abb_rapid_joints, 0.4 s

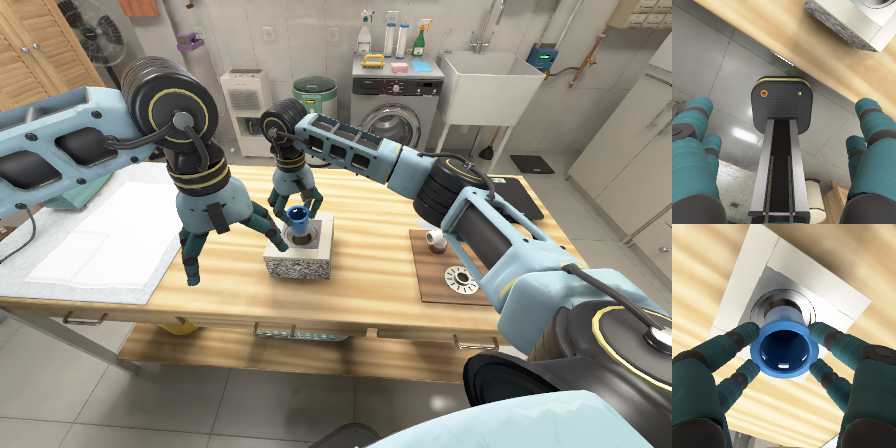R joints 77 28 -68 75 -106 102 133, 562 -160 167, 0 0 -100, 0 100 0, 38, tips 19 -27 130, 19 28 130, -19 30 131, -19 -29 131. L joints 105 15 -85 94 -75 97 -9, 412 -13 276, 0 0 -100, 0 -100 0, 112, tips 19 66 131, 19 -66 131, -19 -66 131, -19 66 131. Torso joints 691. Base. Camera 126 -37 592, 61 -32 -72, -46 -89 0
T_ROB_R: MoveAbsJ [76.9,28.0,-67.6,74.6,-105.9,102.0,132.6], vmax, fine, tool0;
T_ROB_R: g_MoveTo 38.3;
T_ROB_R: Set_thumb [18.8,-26.8,130.2];
T_ROB_R: Set_index [18.6,27.7,130.4];
T_ROB_R: Set_middle [-18.6,30.2,130.8];
T_ROB_R: Set_ring [-18.6,-29.4,130.7];
T_ROB_L: MoveAbsJ [105.1,14.9,-85.5,94.1,-74.8,97.2,-9.3], vmax, fine, tool0;
T_ROB_L: g_MoveTo 111.7;
T_ROB_L: Set_thumb [18.6,66.1,131.0];
T_ROB_L: Set_index [18.6,-66.1,131.1];
T_ROB_L: Set_middle [-18.6,-66.1,131.0];
T_ROB_L: Set_ring [-18.6,66.1,131.0];
Set_torso [691.3];
Set_base [0.0,0.0,0.0];

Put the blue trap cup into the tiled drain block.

T_ROB_R: MoveAbsJ [74.3,28.6,-68.6,74.7,-107.4,98.6,132.2], vmax, fine, tool0;
T_ROB_R: g_MoveTo 23.3;
T_ROB_R: Set_thumb [17.6,-14.7,127.2];
T_ROB_R: Set_index [20.6,7.7,124.4];
T_ROB_R: Set_middle [-16.6,6.1,123.8];
T_ROB_R: Set_ring [-16.6,-6.4,123.7];
Set_base [0.1,0.0,0.0];
